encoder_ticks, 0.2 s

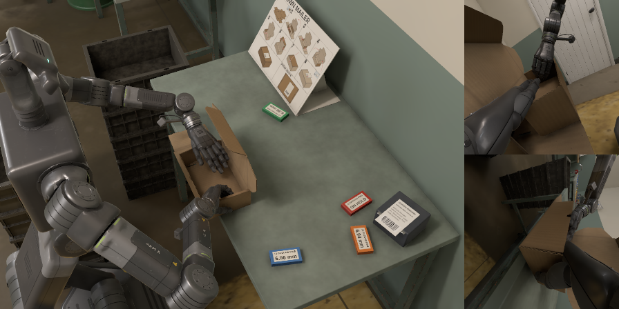R joints 48 45 -91 110 6 -33 -3, 425 -95 28, 68 -10 -72, 6 99 -8, 7, tips 15 42 125, 21 65 124, 4 62 124, -12 64 121, -27 66 109. L joints 31 35 -48 71 111 -59 -79, 427 114 6, -8 -41 -91, -19 90 -39, 26, tips 50 -106 75, 27 -144 96, 4 -149 108, -17 -144 98, -40 -123 85. Torso joints 374. Base. Camera 72 -1005 1415, 25 60 -76, 91 -41 -3
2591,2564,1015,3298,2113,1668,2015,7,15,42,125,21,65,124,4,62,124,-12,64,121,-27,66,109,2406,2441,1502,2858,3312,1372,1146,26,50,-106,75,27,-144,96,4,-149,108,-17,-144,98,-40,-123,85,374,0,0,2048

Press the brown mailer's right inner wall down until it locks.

2566,2564,1028,3292,2069,1690,2019,0,16,58,118,21,66,124,4,61,124,-12,64,121,-28,66,109,2405,2420,1501,2808,3330,1344,1127,27,51,-105,74,27,-144,96,4,-153,102,-17,-145,98,-40,-123,85,373,0,0,2048
